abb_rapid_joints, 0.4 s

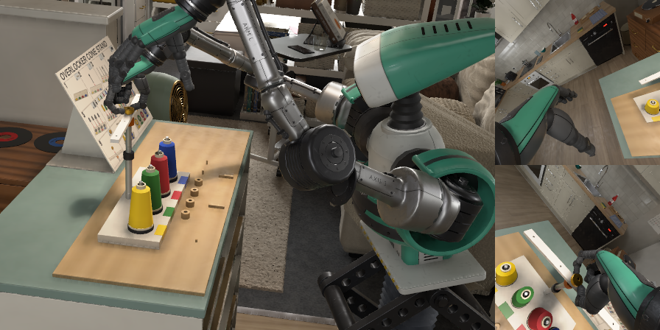R joints 109 45 -70 81 74 -85 29, 636 -227 1106, 0 1 -100, 100 10 0, 4, tips 6 33 107, 28 60 107, 7 44 71, -10 42 64, -22 40 58. L joints 120 12 -40 58 47 -115 28, 584 121 1296, 0 -1 -100, -100 0 0, 96, tips 15 12 123, 21 -106 124, 4 -106 125, -13 -107 122, -28 -104 102. Torso joints 196. Base. Camera 602 1126 1627, -17 -89 -43, -99 15 8
T_ROB_R: MoveAbsJ [109.0,45.1,-69.6,81.2,73.8,-84.6,28.6], vmax, fine, tool0;
T_ROB_R: g_MoveTo 3.7;
T_ROB_R: Set_thumb [6.4,33.1,106.6];
T_ROB_R: Set_index [27.7,59.7,106.5];
T_ROB_R: Set_middle [6.6,44.1,71.3];
T_ROB_R: Set_ring [-9.6,41.6,63.5];
T_ROB_R: Set_little [-21.7,40.3,57.6];
T_ROB_L: MoveAbsJ [119.6,11.6,-39.6,58.2,46.5,-115.2,28.4], vmax, fine, tool0;
T_ROB_L: g_MoveTo 96.0;
T_ROB_L: Set_thumb [15.1,12.0,123.1];
T_ROB_L: Set_index [21.1,-105.7,124.2];
T_ROB_L: Set_middle [4.0,-106.2,125.3];
T_ROB_L: Set_ring [-12.5,-106.9,121.5];
T_ROB_L: Set_little [-28.1,-104.4,102.2];
Set_torso [195.5];
Set_base [0.0,0.0,0.0];

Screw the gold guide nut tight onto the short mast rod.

T_ROB_R: g_MoveTo 0.0;
T_ROB_R: Set_thumb [15.4,38.9,103.7];
T_ROB_R: Set_index [22.3,52.5,102.8];
T_ROB_R: Set_middle [6.6,44.1,70.5];
T_ROB_R: Set_ring [-9.6,41.6,63.6];
T_ROB_R: Set_little [-21.6,40.3,57.7];
T_ROB_L: MoveAbsJ [119.6,11.6,-39.6,58.3,46.5,-115.2,28.4], vmax, fine, tool0;
